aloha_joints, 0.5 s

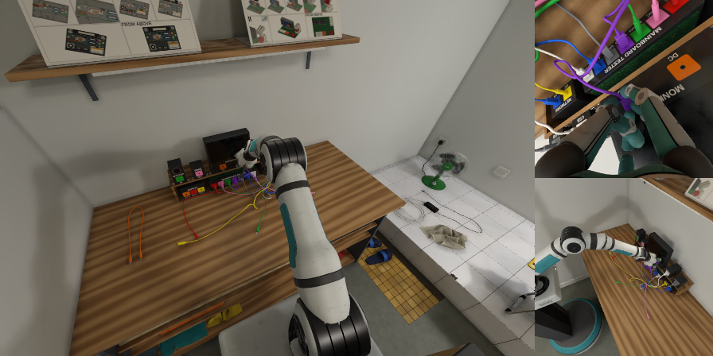R joints 8 55 71 29 17 -35, 875 -83 160, 64 5 -76, 76 1 65, 31, tips 0 28 100, 12 -12 150, 12 15 147, -5 23 141, -14 -7 149. Torso joints 714. Base. Camera 14 153 866, 67 -30 -68, -41 -91 0
[0.146, 0.952, 1.237, 0.512, 0.300, -0.612, 0.20, 0.000, 0.028, 0.100, 0.012, -0.012, 0.150, 0.012, 0.015, 0.147, -0.005, 0.023, 0.141, -0.014, -0.007, 0.149, 0.714, 0.000, 0.000, 0.000]

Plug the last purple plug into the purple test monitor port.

[0.147, 0.933, 1.281, 0.559, 0.269, -0.660, 0.23, 0.000, 0.028, 0.100, 0.005, 0.007, 0.144, 0.012, 0.015, 0.147, -0.006, 0.030, 0.143, -0.009, -0.001, 0.147, 0.714, 0.000, 0.000, 0.000]
